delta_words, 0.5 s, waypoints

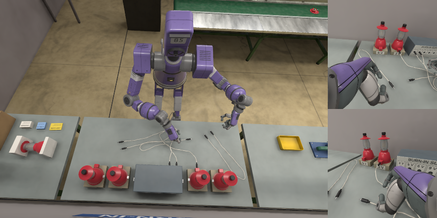R 152 1160 401, 57 82 8, 14 0 -99, 11, tips 17 28 107, 17 66 107, 6 43 74, -10 40 66. L 440 1080 478, -60 79 10, -18 -25 95, 11, tips 17 -28 106, 17 -65 108, 6 -43 75, -10 -40 66. Base. Camera 1254, 3 88 48, 100 -3 0

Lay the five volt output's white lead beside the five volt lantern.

R right 52 down 70 away 5 tipaway 0 close 1t500500500i500500500m500500500r500500500 L right 0 open 1t500500500i500500499m500500500r500500500
